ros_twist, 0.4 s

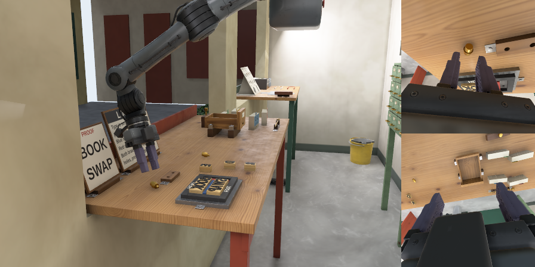R 446 -294 550, 0 0 -100, 0 -100 0, 94. L 385 520 63, -33 17 -93, -46 -89 0, 29. Base. Camera -73 1505 395, 28 -94 -21, -96 -29 -1

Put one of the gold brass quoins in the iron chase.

right_twist: {linear: {x: 0.000, y: 0.000, z: 0.000}, angular: {x: 0.00, y: 0.00, z: 0.00}}
right_gripper: {position: 0.094}
left_twist: {linear: {x: 0.000, y: 0.000, z: -0.062}, angular: {x: 0.00, y: 0.00, z: 0.00}}
left_gripper: {position: 0.029}
cmd_vel: {linear: {x: 0.000, y: 0.000}, angular: {z: 0.000}}
